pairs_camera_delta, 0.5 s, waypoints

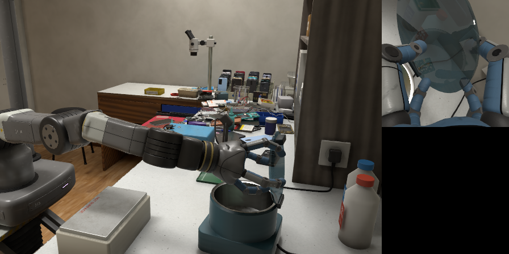R 164 89 651, 94 22 25, 15 39 -91, 65, tips 0 -39 123, 40 0 123, 0 39 123, -40 0 123. Camera 487, 2 -96 -29

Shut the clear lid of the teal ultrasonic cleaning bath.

position x=-35 y=+9 z=+23 rotation rx=-29.1 ry=-12.0 rz=+9.0 grip=+1 thumb thumb_x=+0 thumb_y=+0 thumb_z=+0 index index_x=+0 index_y=+0 index_z=+0 middle middle_x=+0 middle_y=+0 middle_z=+0 ring ring_x=+0 ring_y=+0 ring_z=+0
